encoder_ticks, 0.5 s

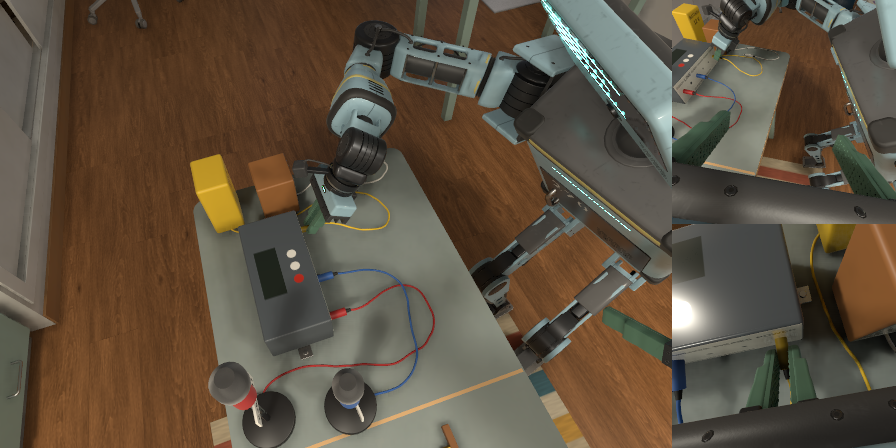R joints 135 55 -95 111 -113 81 72, 598 -291 51, 52 -12 -85, -23 -97 0, 12. L joints 110 50 -22 114 -47 92 -22, 373 183 295, -8 -83 -55, -98 17 -11, 110. Torso joints 294. Camera 777 170 783, -25 -49 -83, -85 52 -5
3583,2670,968,3316,762,2965,2870,12,3299,2620,1801,3348,1508,3089,1795,110,294

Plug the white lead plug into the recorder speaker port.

3588,2672,972,3322,767,2972,2871,31,3298,2621,1801,3349,1508,3089,1796,110,294
